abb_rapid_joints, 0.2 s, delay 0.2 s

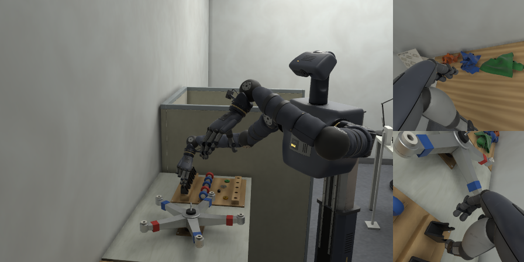R joints -12 54 31 58 92 -80 -109, 342 -650 863, 19 -12 -97, 56 83 1, 43, tips 15 18 124, 23 76 125, 6 76 126, -10 40 66, -21 39 59. L joints 103 32 -73 103 71 -98 66, 546 95 1280, 0 0 -100, -100 0 0, 96, tips 15 12 123, 21 -106 124, 4 -106 125, -13 -107 122, -28 -104 102. Torso joints 790. Base. Camera 1134 1150 1672, -42 -87 -26, -90 43 0
T_ROB_R: MoveAbsJ [-12.2,53.8,30.9,58.0,91.7,-80.2,-109.4], vmax, fine, tool0;
T_ROB_R: g_MoveTo 43.1;
T_ROB_R: Set_thumb [15.4,17.5,124.4];
T_ROB_R: Set_index [23.4,75.8,125.5];
T_ROB_R: Set_middle [6.0,75.5,125.6];
T_ROB_R: Set_ring [-9.8,40.3,66.3];
T_ROB_R: Set_little [-20.9,39.3,59.3];
T_ROB_L: MoveAbsJ [102.9,32.3,-72.8,103.0,71.1,-97.9,66.3], vmax, fine, tool0;
T_ROB_L: g_MoveTo 96.0;
T_ROB_L: Set_thumb [15.1,12.0,123.1];
T_ROB_L: Set_index [21.1,-105.7,124.2];
T_ROB_L: Set_middle [4.0,-106.2,125.3];
T_ROB_L: Set_ring [-12.5,-106.9,121.5];
T_ROB_L: Set_little [-28.1,-104.4,102.2];
Set_torso [790.0];
Set_base [0.0,0.0,0.0];

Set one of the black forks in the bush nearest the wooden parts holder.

T_ROB_R: MoveAbsJ [-12.2,53.8,31.0,57.3,91.7,-80.1,-109.7], vmax, fine, tool0;
T_ROB_R: g_MoveTo 42.9;
T_ROB_R: Set_thumb [15.3,17.8,124.4];
T_ROB_R: Set_index [23.4,75.3,125.5];
T_ROB_R: Set_middle [5.9,75.7,125.6];
T_ROB_R: Set_ring [-9.8,40.4,65.7];
T_ROB_R: Set_little [-21.5,39.3,59.3];
Set_base [0.1,0.0,0.0];
